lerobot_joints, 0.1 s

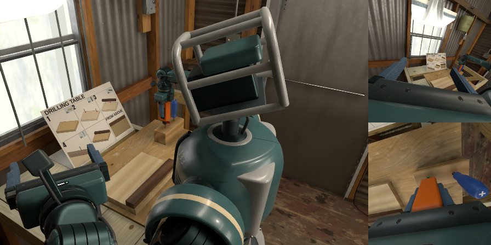R joints 92 78 -96 67 -88 87 1, 426 -605 1048, 0 0 -100, -22 -98 0, 42. L joints 42 47 42 142 -76 91 21, 292 251 1405, 73 -68 -7, -68 -73 -1, 110. Torso joints 497. Base. Camera -23 541 1702, 25 -83 -50, -95 -30 3
{"right_j1.pos": 92.2, "right_j2.pos": 77.7, "right_j3.pos": -96.2, "right_j4.pos": 66.6, "right_j5.pos": -87.9, "right_j6.pos": 86.6, "right_j7.pos": 1.3, "right_grip.pos": 38, "left_j1.pos": 41.8, "left_j2.pos": 47.4, "left_j3.pos": 41.7, "left_j4.pos": 141.9, "left_j5.pos": -76.3, "left_j6.pos": 90.9, "left_j7.pos": 20.8, "left_grip.pos": 100, "t1.pos": 497.2, "forward.pos": 0.0, "left.pos": 0.0, "turn_left.pos": 0.0}

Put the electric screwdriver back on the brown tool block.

{"right_j1.pos": 92.2, "right_j2.pos": 77.7, "right_j3.pos": -96.2, "right_j4.pos": 66.6, "right_j5.pos": -87.9, "right_j6.pos": 86.6, "right_j7.pos": 1.3, "right_grip.pos": 53, "left_j1.pos": 41.8, "left_j2.pos": 47.4, "left_j3.pos": 41.8, "left_j4.pos": 141.9, "left_j5.pos": -76.3, "left_j6.pos": 91.0, "left_j7.pos": 20.8, "left_grip.pos": 100, "t1.pos": 497.2, "forward.pos": 0.0, "left.pos": 0.0, "turn_left.pos": 0.0}
